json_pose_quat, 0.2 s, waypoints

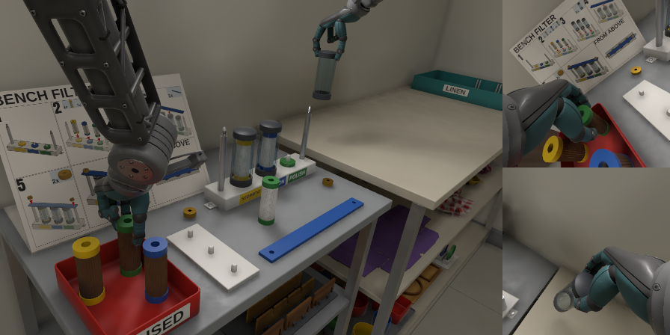R 320 -352 315, 0 -1 -100, 100 0 0, 50, tips 15 13 124, 23 78 126, 7 79 126, -10 43 56. L 176 375 92, 0 0 -100, -100 9 0, 42, tips 15 -18 124, 24 -75 125, 6 -76 125, -10 -41 65. Base. Camera -324 630 487, 61 -66 -44, -70 -71 9
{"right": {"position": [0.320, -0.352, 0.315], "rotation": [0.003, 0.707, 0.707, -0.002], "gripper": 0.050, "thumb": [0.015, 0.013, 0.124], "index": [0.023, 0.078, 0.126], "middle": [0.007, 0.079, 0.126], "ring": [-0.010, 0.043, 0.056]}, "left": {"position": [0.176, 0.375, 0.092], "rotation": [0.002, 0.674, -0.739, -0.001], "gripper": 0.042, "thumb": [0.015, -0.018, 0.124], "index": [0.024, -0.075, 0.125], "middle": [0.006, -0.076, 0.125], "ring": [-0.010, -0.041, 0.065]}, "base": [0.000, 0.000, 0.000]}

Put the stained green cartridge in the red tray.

{"right": {"position": [0.320, -0.353, 0.316], "gripper": 0.035, "thumb": [0.016, 0.036, 0.120], "index": [0.022, 0.068, 0.124], "middle": [0.007, 0.067, 0.123]}, "left": {"position": [0.176, 0.375, 0.094], "middle": [0.006, -0.075, 0.125], "ring": [-0.010, -0.041, 0.066]}}
